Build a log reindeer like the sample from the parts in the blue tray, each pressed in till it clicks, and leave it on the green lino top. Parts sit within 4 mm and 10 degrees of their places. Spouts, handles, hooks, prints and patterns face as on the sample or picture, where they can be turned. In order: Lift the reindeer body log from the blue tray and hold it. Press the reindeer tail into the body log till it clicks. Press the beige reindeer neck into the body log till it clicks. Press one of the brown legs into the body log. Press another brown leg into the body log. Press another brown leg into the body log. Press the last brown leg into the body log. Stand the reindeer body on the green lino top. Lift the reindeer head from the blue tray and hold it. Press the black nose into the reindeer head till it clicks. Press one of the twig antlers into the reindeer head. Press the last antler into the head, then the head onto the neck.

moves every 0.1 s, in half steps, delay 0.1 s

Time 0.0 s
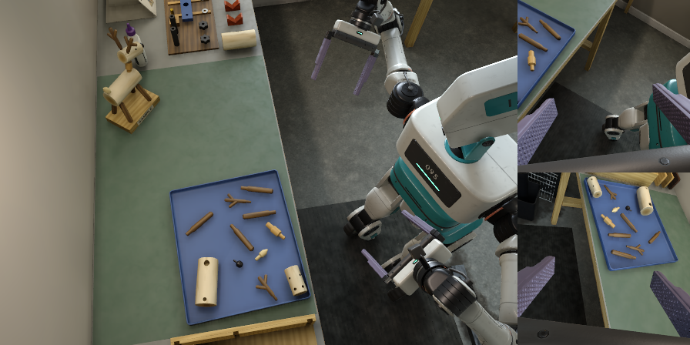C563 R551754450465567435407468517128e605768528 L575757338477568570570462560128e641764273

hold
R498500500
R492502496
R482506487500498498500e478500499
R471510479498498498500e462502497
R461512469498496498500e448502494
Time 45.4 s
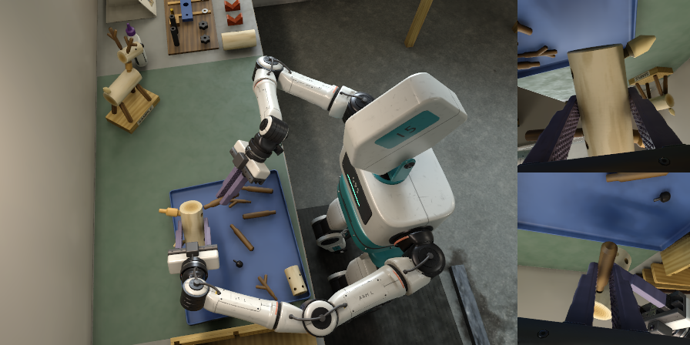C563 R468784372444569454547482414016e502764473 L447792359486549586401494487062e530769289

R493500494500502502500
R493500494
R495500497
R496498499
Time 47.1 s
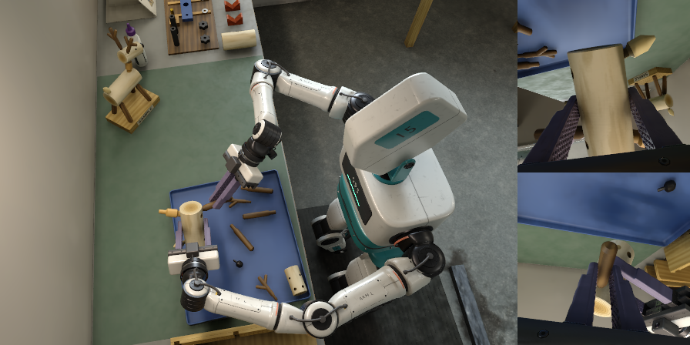C563 R462784369443569455547482413016e501764470 L447792359485549586401493486062e531769288

R473492491494504509500
L536502531
R473494493
hold
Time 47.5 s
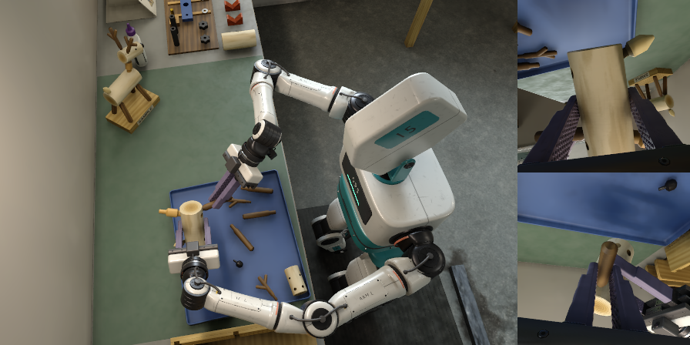C563 R462783369443569455546482413016e500764470 L447793359485550585401494486062e531769288

R473494493494502507500 L530500528
R483496496497502505500 L522500520500514502500
R492498498497502503500 L512498509502508500500
R498502500500500502500 L504496501502504500500
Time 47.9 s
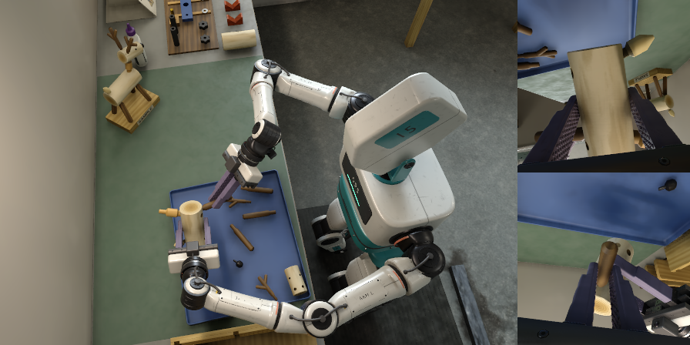C563 R462783369443569455546482413016e501764470 L447792359485550586401494487062e531769289

R504502501500498500500 L496496493502500500500
L496496493502498499500
R506504501 L496496493502498499500
hold
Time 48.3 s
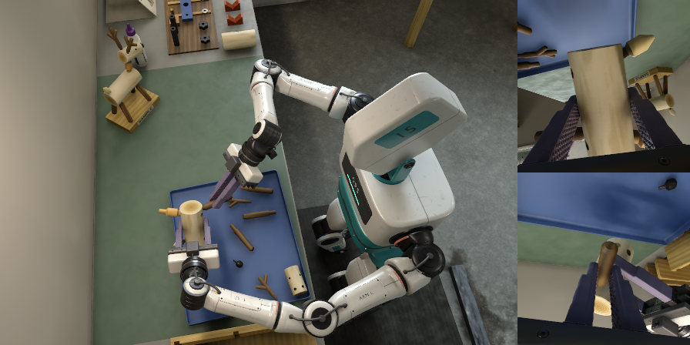C563 R462783369443568455546481413016e501764470 L447792359485549586401494487062e531769289

hold
R503502503500498498510 L499498496
R502502500500498498509 L500498498502500499500
R502502500
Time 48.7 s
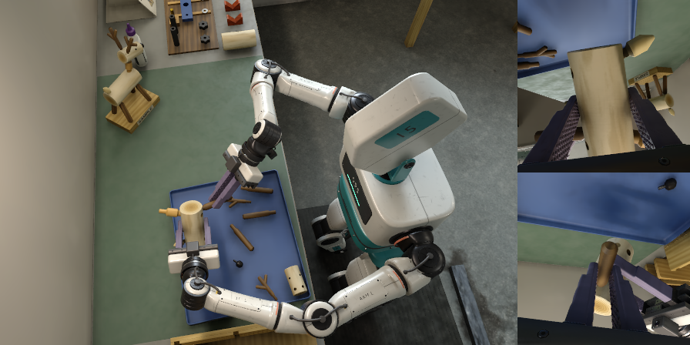C563 R462783369443568454546481413016e501764470 L447792359485549586401494486062e531769289

hold
hold
R500500500500500500500
hold
hold
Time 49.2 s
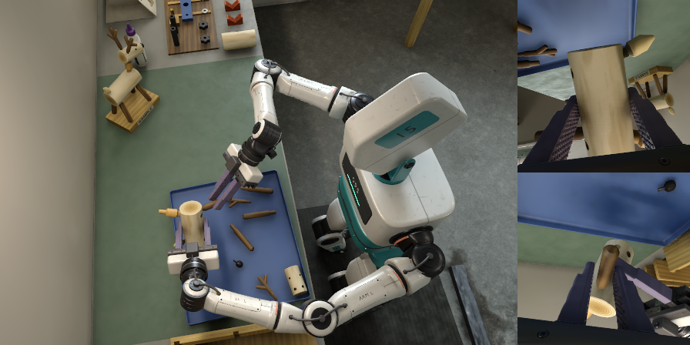C563 R463784369443569455547481414025e501764470 L447792359486549586401494487062e530769289

hold
R512476511
R523456522
R537460527504506491500 L501500496
R545482525509514482500 L502504492
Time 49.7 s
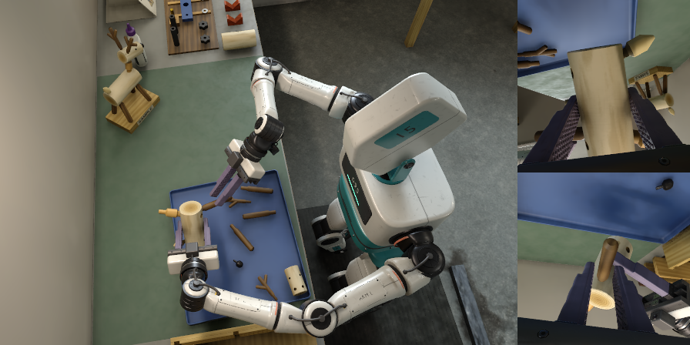C563 R466778372443569455546481413025e502760471 L447792359486549586401494487062e530769289

R546500522512518474500 L501508488
R547516520513518472510 L500510490
R545524519513518472500 L500510490
R544532523513518472500e496486481 L500508490
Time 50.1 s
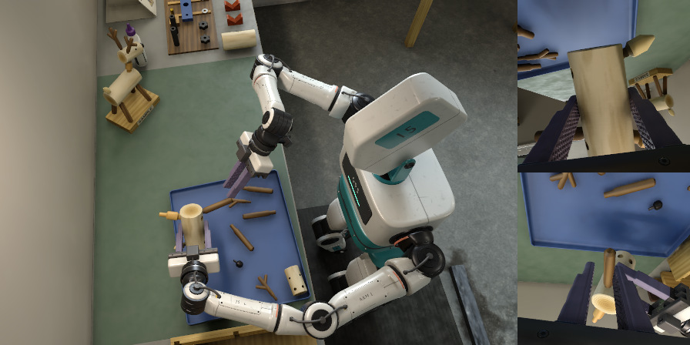C563 R476779377453582468531482407025e501755466 L447794357486549586401494487062e531771288

R541540526511520470500e503480495 L500508490
R538546532511520470500e505484503 L502508490
R534554539511518472500e504500509 L502508490
R533564543513518472500e504506517 L500508490
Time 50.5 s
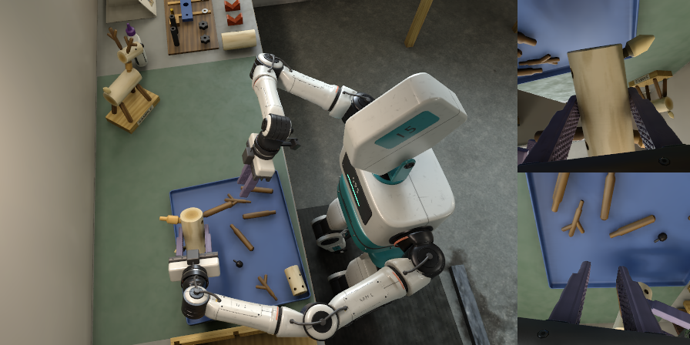C563 R484786382466592480515485402035e501752465 L448796355486549586401494487062e531771287

R531572549513518472500e507508522 L500508490
R529576550511518472500e506522526 L502508490
R525576549511518472500e504534528 L502508490e503496497
R524570545510516476500 L500508492
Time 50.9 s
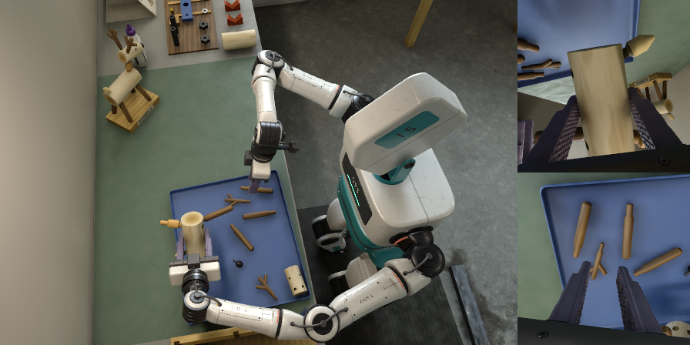C563 R490802393484598492499492400035e502755470 L448798353486549586401494487062e532773286

R520554536509512482500 L500506492
R514538526507508487500
R507520514504504493500 L500500498
hold
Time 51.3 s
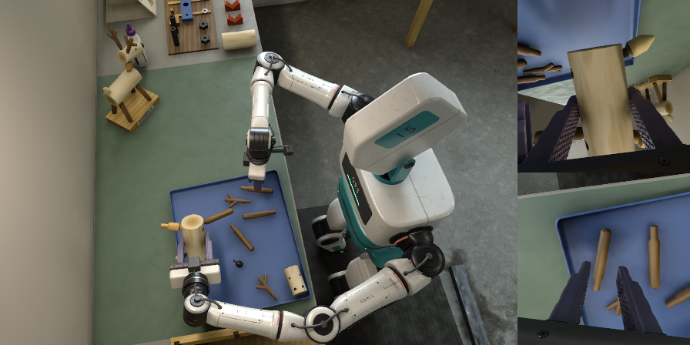C563 R495815401499600500488500401035e503762474 L448799351486549586401494487062e532772286

hold
hold
hold
hold
R498522500
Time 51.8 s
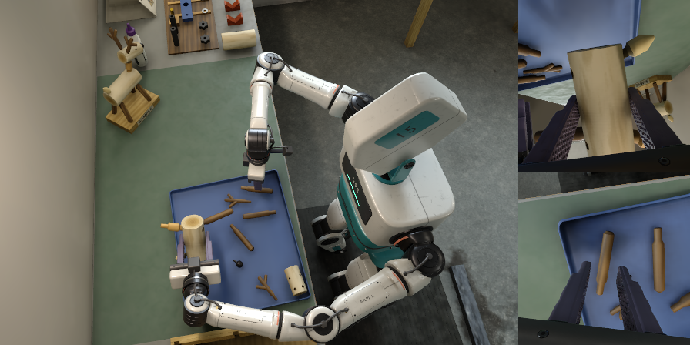C563 R495815401500600500488500401035e503762474 L448800351486549586401494487062e532772286

R499546498
R499552498
R498546500
R500540500
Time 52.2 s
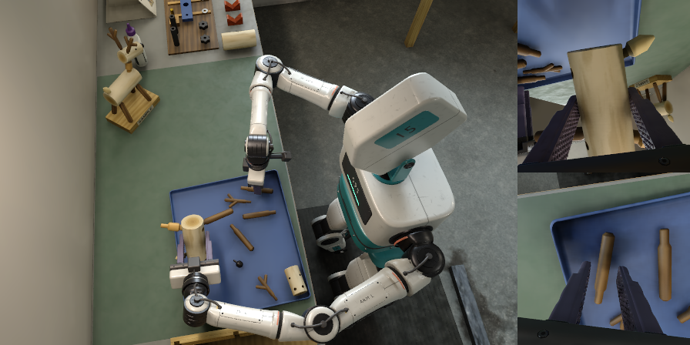C563 R494825401500600500488500401035e503767475 L448800351486549586401494487062e532772286

R500534500
R500522500
R500510500
hold
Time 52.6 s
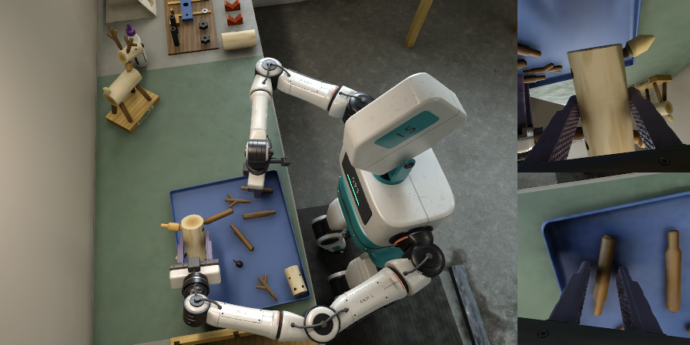C563 R494830401500600500488500401035e503769475 L448800351486549586401494487062e532772286

hold
R502500500500500500465
hold
hold
R500500500
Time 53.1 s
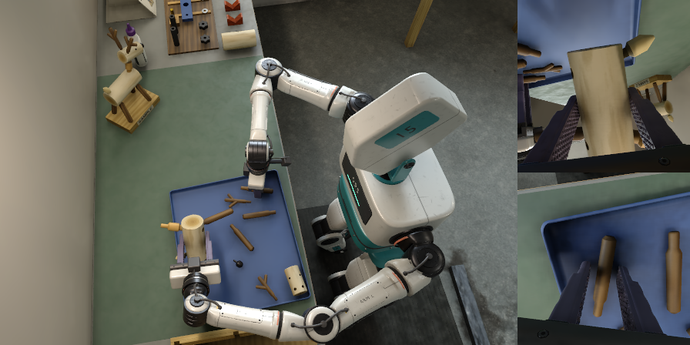C563 R494830401500600500488500401035e503769475 L448800351486549586401494487062e532772286

hold
hold
hold
hold
R500472500
